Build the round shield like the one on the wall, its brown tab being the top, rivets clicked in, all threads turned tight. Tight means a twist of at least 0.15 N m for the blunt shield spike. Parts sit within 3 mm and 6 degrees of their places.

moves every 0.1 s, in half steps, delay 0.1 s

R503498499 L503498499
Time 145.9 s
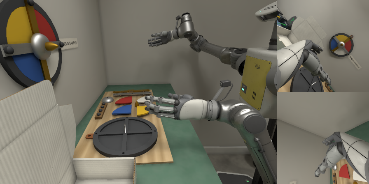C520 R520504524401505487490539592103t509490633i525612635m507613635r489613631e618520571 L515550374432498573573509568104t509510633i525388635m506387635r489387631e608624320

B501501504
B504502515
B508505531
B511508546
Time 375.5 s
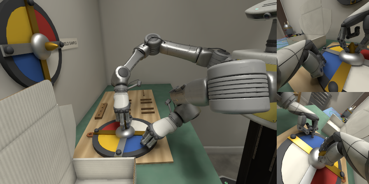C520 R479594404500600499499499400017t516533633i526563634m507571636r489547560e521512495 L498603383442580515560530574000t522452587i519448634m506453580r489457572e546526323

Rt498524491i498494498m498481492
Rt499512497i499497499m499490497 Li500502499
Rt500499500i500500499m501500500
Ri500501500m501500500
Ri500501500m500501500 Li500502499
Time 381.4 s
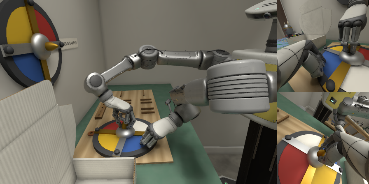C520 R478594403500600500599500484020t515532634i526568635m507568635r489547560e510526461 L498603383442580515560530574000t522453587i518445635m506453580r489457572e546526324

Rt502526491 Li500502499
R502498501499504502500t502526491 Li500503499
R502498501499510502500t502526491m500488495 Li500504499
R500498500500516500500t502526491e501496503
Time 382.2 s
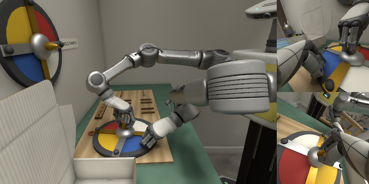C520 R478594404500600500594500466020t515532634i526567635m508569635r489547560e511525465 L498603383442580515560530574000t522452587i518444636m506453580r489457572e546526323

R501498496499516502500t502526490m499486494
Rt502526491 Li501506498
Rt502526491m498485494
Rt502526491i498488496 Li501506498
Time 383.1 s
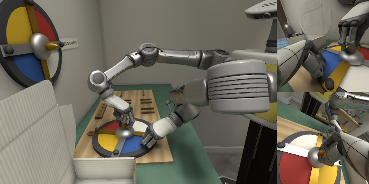C520 R478594403500600500591500458022t515531634i526567635m508570636r489547560e511524468 L498603383442580515560530574000t522452587i518447635m506453580r489457572e546526323

Rt500500499i500501500
Rt500498500i499503500m500503500
Rt499494500i499508500m500506499r500499503
Rt498491500i499512499m499509499r500499505 Li500504499
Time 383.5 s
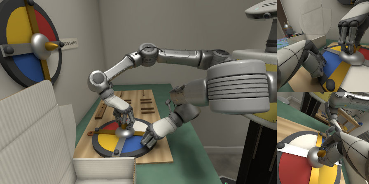C520 R478594403500600500590500457025t515529633i526570636m508572636r489547560e511524469 L498603383442580515560530574000t522452587i519450634m506453580r489457572e546526323

Rt499493501i500509500m499506500r500499506
Ri500504500r500499506 Li500502499
Rr500499505 Li500503499
Rt500501500i500499500r500498504
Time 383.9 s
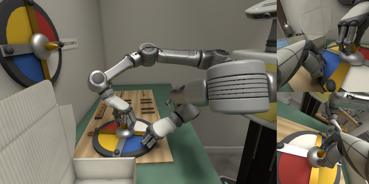C520 R478594403500600500590500457043t514521634i526581635m507580635r489545567e511524469 L498603383442580515560530574000t522453587i519452633m506453580r489457572e546526323

Li500502499
Li500501500
Rr500500501
hold
R503496499 L503500499i499498501
R503476499 L503486499
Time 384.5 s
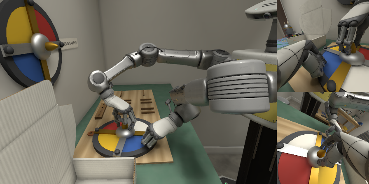C520 R478594403500600500590500457042t514521634i526580635m507580636r489543571e511524469 L498603383442580515560530574000t522453587i519452633m506453580r489457572e546526323

R503452499 L503466499i499497501
R503436499500496500500 L508438496
R502436501499490502500 L513420492501500498500
R497448501500472506500 L523420483507498487500i500498501
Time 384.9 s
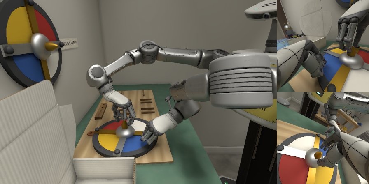C520 R478586403500600500591500458042t514521634i526580635m507580636r489544571e512520469 L499597383443580515561530574000t522453587i519450634m506453580r489457572e547521322

R491466501500454511500 L529432472516496474500
R483482500502440513500 L541436457523498464500
R478494503502434513500 L551430446527500459500
R475498504504432514500 L559426440528504461500
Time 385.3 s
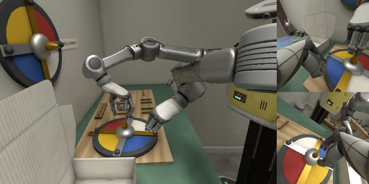C520 R475579404493600498599506486042t514521634i526580635m507580636r489544571e512516462 L505583378455587522563513577000t522453587i519448635m506453580r489457572e554510309

R472498507505432517500 L562426437526508467500
R472498507507432517500 L562428433526512475500
R472498507509432518500 L561432428524516481500
R472500507510434519500 L562438426522518486500
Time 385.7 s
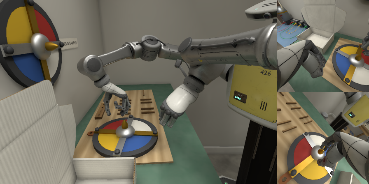C520 R468578405485599495593516533042t514521634i526580635m507580636r489544571e513514453 L517568366477589540566484574000t522452587i519448635m506453580r489457572e573504285

R470500507512434519500 L564440425522518491500
R470500507514434520500 L567444424520516497500
R471498509514434520500e513466488 L566450426516516502500
R471500509516434520500 L546468453510512501500
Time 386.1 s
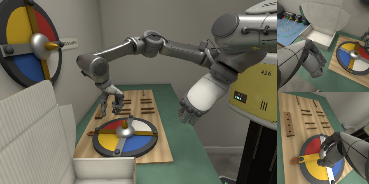C520 R461578406475597493565522573042t514521634i526580635m507580636r489544571e515508450 L531556351488583554572470562000t522452587i519448635m506453580r489457572e599505266

R471498511516434520500 L519486481
R466504512518434521500
R466508513520436522500 L496502505500500500500
R474510508522438522500
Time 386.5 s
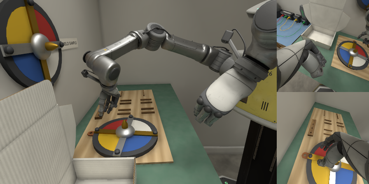C520 R455578407466593490522519596042t514521634i526580635m507580636r489544571e517501450 L536551345490580559576468557000t522452587i519448635m506453580r489457572e612506260

R483512505524440521500
R488518504526442522500
R487526506527442524500
R485530505527442524500 L501498503
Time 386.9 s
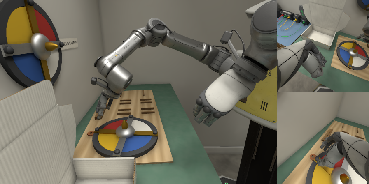C520 R449581408457589488477502597042t514521634i526580635m507580636r489544571e519496452 L536552345490580559576468557000t522452587i519448635m506453580r489457572e612506260

R487530506526442522500
R489526507523448519500e493512513
R492522506519456517500e491516514
R496514505511474510500e494514506
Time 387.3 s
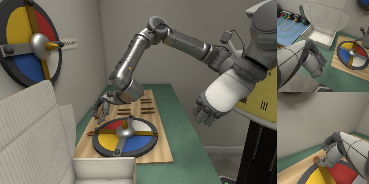C520 R446587409449584485442479579042t514521634i526580635m507580636r489544571e519495453 L536552345490580559576468557000t522452587i519448635m506453580r489457572e612506260

R499506502504490506500
hold
R502498501500500500500
hold
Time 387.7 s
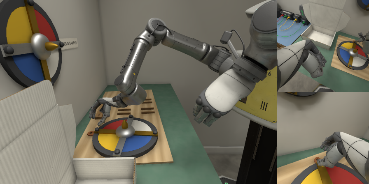C520 R445589409446583483435471570042t514521634i526580635m507580636r489544571e519496454 L536552345490580559576468557000t522452587i519448635m506453580r489457572e612506260

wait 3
R501498503
R501498504 L501500503
hold
hold
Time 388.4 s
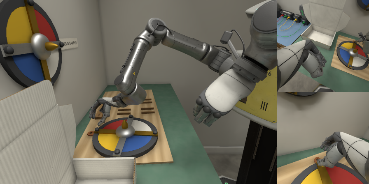C520 R445589409446583484435472570042t514521634i526580635m507580636r489544571e519496454 L536552345490580559576468557000t522452587i519448635m506453580r489457572e612506260

hold
Rt500502500i500503500m500501500
Rt502514500i501517500m500512502r500499505
Rt508543494i503549490m500541501r499504530
Rt513566479i503558480m499563490r495545556
Rt514567467i501547476m498560480r492602535
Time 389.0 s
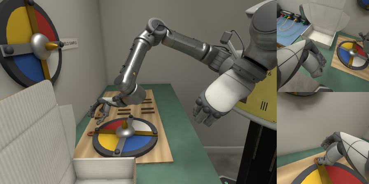C520 R445589409446583483435472570045t516537634i527602635m507597638r489542581e519496454 L536552345490580559576468557000t522452587i519448635m506453580r489457572e612506260

Rt509541474i500527479m498542475r493604501
Rt504516487i500513488m499521484r497566477
Rt501504495i499501500m499504497r500512492
Rt499496501i494480517m499482513r501492506
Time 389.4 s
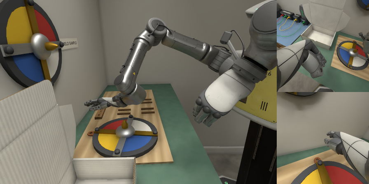C520 R445589409446583484435472570039t529601605i528652608m505662614r481650611e519496454 L536552345490580559576468557000t522452587i519448635m506453580r489457572e612506260

Rt497482498i490445531m499424519r502451521
Rt495462491i493415523m501399488r506409498
Rt494453483i497423509m503414451r507408458
Rt496466483i501451497m501460450r505446442
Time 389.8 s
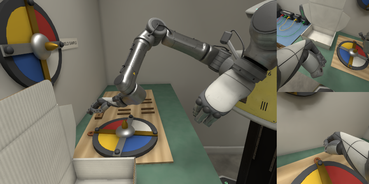C520 R445589409446583483435472570000t527583604i519601637m505587631r484598630e519496454 L536552345490580559576468557000t522452587i519448635m506453580r489457572e612506260

Ri500477495m501492476
Rt500496497i500495499m501498493
Rt500497499i499498500m500499497
R501508503i500499500
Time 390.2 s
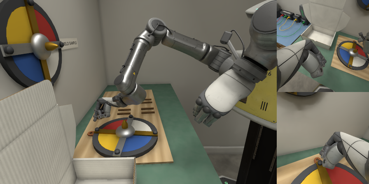C520 R445589409446583483435472570000t523550588i519553635m507548583r489544572e519496454 L536552345490580559576468557000t522452587i519448635m506453580r489457572e612506260

R503528503
R503540503
R502540501 L501498503
R502532501
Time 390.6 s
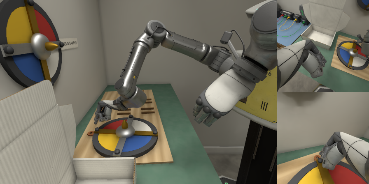C520 R445594409446583484435472570000t522548587i519552635m506547580r489544572e518499453 L536552345490580559576468557000t522452587i519448635m506453580r489457572e612506260

R500526500
R501520503
hold
R501516503
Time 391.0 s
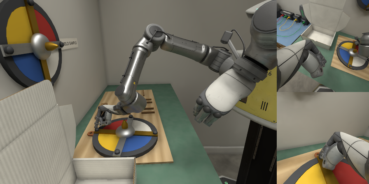C520 R445598409446582483435471570000t522548587i519552635m506547580r489544572e516503451 L537551345490580559576468557000t522452587i519448635m506453580r489457572e612506260

hold
hold
R499522502
R497532501
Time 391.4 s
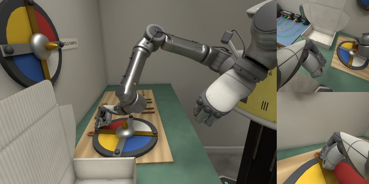C520 R445598409445582484435471570000t522548587i519552635m506547580r489544572e516503451 L537552345490580559576468557000t522452587i519448635m506453580r489457572e612506260

R497540501499500497500i499499500
R496546501
Ri499498499
R497544503
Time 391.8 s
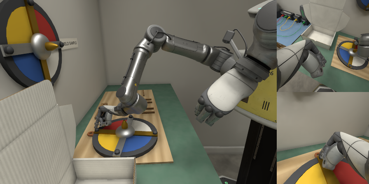C520 R445598409444581483436470571000t522548587i518553635m506547580r489544572e516505450 L537551345489580559576468557000t522452587i519448635m506453580r489457572e611506260

R499528504i500497499
R503512503i500498499
R505496504
R507482505i500497499
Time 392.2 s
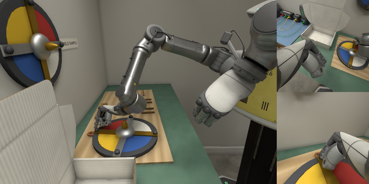C520 R444598409445582483435471571000t522548587i518553635m506547580r489544572e516504451 L536552345490580559576468557000t522452587i519448635m506453580r489457572e611507260

R508460501i499500500
R512444496i500499500
R518454485502494501500i499500500
R528476469504486499500i500501500e510478482
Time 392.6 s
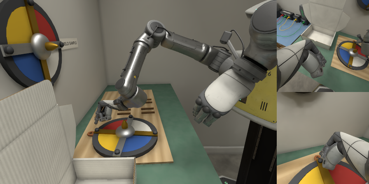C520 R446591408446582483435472570000t522548587i519551634m506547580r489544572e518498453 L536552345490580559576468557000t522452587i519448635m506453580r489457572e612506260

R540492446506478500500
R552498429508472501500
R559500423510470501500
R561500422509470499500i500502501
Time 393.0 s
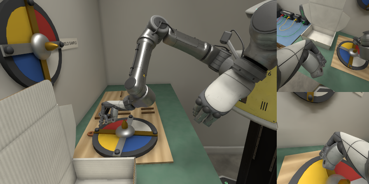C520 R455589396449583479424468557000t522547587i519549634m506547580r489544572e520494448 L536552345490580559576468557000t522452587i519448635m506453580r489457572e612506260

R561500422509470499500
R559500421509468499500
R556502426508468501500
R551504433508472501500e511500455
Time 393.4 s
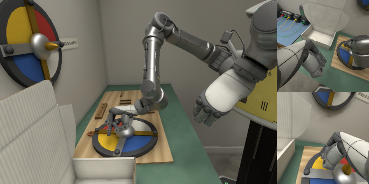C520 R467590379454585474414465537000t522547587i519551634m506547580r489544572e523492440 L536552345490580559576468557000t522452587i519448635m506453580r489457572e612506260

R537518454504482499500e505510461
R522532474503490499500e496526469
R509538493e490532481
R502532501e489530488
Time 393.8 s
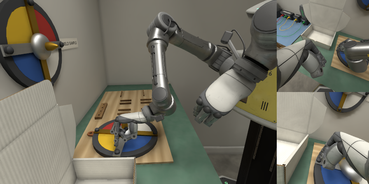C520 R474594370458586472410464525000t522547587i519551634m506547580r489544572e524493432 L536552345490580559576468557000t522452587i519448635m506453580r489457572e612506260

R499528504e491526490
R499522502
R501516503i499500500
R501514503
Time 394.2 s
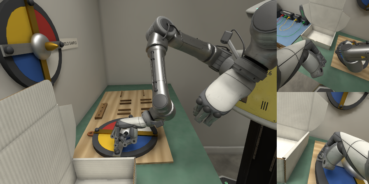C520 R473598370457586472410463525000t522548587i519553635m506547580r489544572e523497430 L537552345490580559576468557000t522452587i519448635m506453580r489457572e612506260

hold
hold
hold
hold
R501520503i500498499
